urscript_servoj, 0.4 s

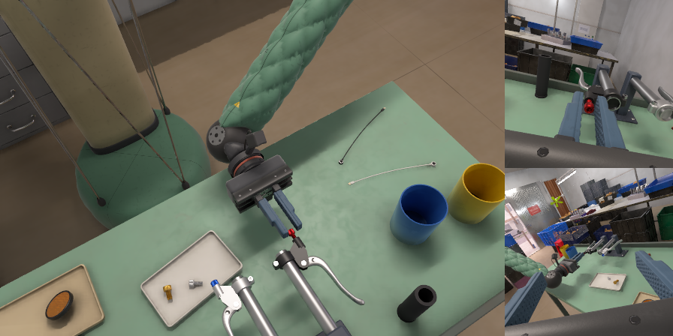R joints -24 26 19 139 -92 45 -35, 519 -295 326, 72 69 -7, 68 -72 -18, 110. L joints 66 39 -114 101 -38 -78 -56, 817 167 117, 100 0 0, 0 -100 0, 16. Torso joints 848. Camera 1054 4 777, -48 22 -85, 51 86 -6
servoj([-0.4199, 0.4620, 0.3245, 2.4266, -1.6069, 0.7881, -0.6191]) # right
rq_move(0) # right
servoj([1.1559, 0.6786, -1.9979, 1.7599, -0.6717, -1.3568, -0.9823]) # left
rq_move(218) # left
set_torso([0.848])

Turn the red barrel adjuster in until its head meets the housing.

servoj([-0.4178, 0.4624, 0.3222, 2.4260, -1.6082, 0.7883, -0.6181]) # right
servoj([1.1352, 0.6618, -1.9926, 1.7342, -0.6812, -1.3597, -0.9758]) # left
rq_move(220) # left
